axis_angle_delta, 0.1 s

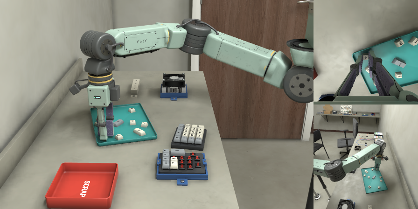R 778 195 28, 0 0 -100, 6 -100 0, 14. Base. Camera 467 1071 498, 17 -91 -39, -98 -18 -1

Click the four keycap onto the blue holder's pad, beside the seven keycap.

position: 0.0 0.0 0.4; gripper: 1.0
base: 0.0 0.0 0.0
